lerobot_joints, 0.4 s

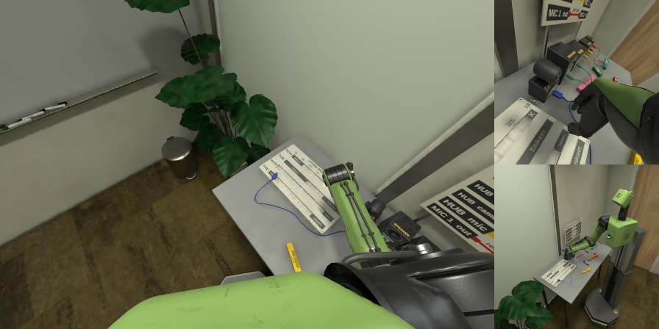R joints 1 24 85 -110 144, 328 -407 93, 12 -5 -99, -84 -54 -7, 26, tips 15 26 124, 23 67 126, 7 68 126, -10 40 66. Torso joints 932. Base. Head -9 57. Camera 118 -12 845, 54 -8 -84, -15 -99 0
{"j1.pos": 0.8, "j2.pos": 23.7, "j3.pos": 85.3, "j4.pos": -110.3, "j5.pos": 144.2, "grip.pos": 27, "thumb_x.pos": 14.7, "thumb_y.pos": 26.2, "thumb_z.pos": 124.2, "index_x.pos": 23.5, "index_y.pos": 67.0, "index_z.pos": 125.5, "middle_x.pos": 6.6, "middle_y.pos": 67.9, "middle_z.pos": 125.6, "ring_x.pos": -9.8, "ring_y.pos": 40.0, "ring_z.pos": 66.2, "t1.pos": 931.7, "forward.pos": 0.0, "left.pos": 0.0, "turn_left.pos": 0.0, "pan.pos": -8.6, "tilt.pos": 57.3}

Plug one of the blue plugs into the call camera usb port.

{"j1.pos": -0.6, "j2.pos": 25.6, "j3.pos": 83.1, "j4.pos": -110.1, "j5.pos": 146.4, "grip.pos": 21, "thumb_x.pos": 15.2, "thumb_y.pos": 29.2, "thumb_z.pos": 123.7, "index_x.pos": 23.5, "index_y.pos": 65.0, "index_z.pos": 125.0, "middle_x.pos": 6.6, "middle_y.pos": 65.4, "middle_z.pos": 125.1, "ring_x.pos": -9.8, "ring_y.pos": 40.0, "ring_z.pos": 65.5, "t1.pos": 931.6, "forward.pos": 0.0, "left.pos": 0.0, "turn_left.pos": 0.0, "pan.pos": -8.5, "tilt.pos": 57.3}
